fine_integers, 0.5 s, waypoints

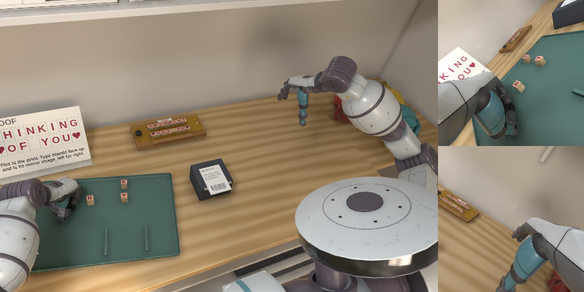R 720 -283 245, 0 0 -100, 100 0 0, 119, tips 21 -14 152, 30 130 154, 6 130 155. L 708 505 4, 0 0 -100, -81 58 0, 9, tips 24 -38 134, 26 -80 136, 9 -55 92. Base. Camera -14 418 1018, 60 -35 -72, -39 -91 12
71995,-28260,24518,-22210,-22217,-1,11900,2127,-1357,15191,2995,12961,15360,573,13030,15450,70776,50548,396,14368,-27925,23,860,2405,-3817,13388,2592,-7958,13563,860,-5475,9233,0,0,0

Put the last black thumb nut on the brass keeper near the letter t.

71993,-28220,24550,-22212,-22212,7,11900,2125,-1353,15192,2996,12954,15362,572,13023,15453,70683,50629,158,14349,-27910,-32,835,2472,-3535,13228,2699,-7549,13410,860,-5425,8883,-14,5,2
